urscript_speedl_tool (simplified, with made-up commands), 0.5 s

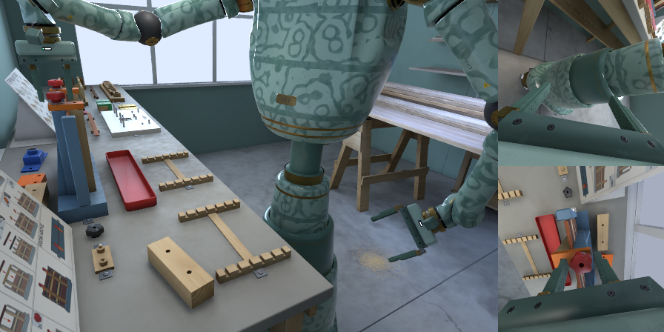R -458 154 744, 0 100 0, -83 0 -56, 49. L 410 519 727, -75 62 24, -23 -58 78, 110. Base. Camera 1258, 2 39 92, 100 -4 0

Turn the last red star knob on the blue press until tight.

right: speedl(in_tool([0.000, -0.001, 0.000, 0.00, 0.00, -1.42]), a=5)
right: rq_move(142)
left: speedl(in_tool([0.000, 0.000, 0.000, 0.00, 0.00, 0.00]), a=5)
left: rq_move(0)
set_base([0.000, 0.000, 0.000])
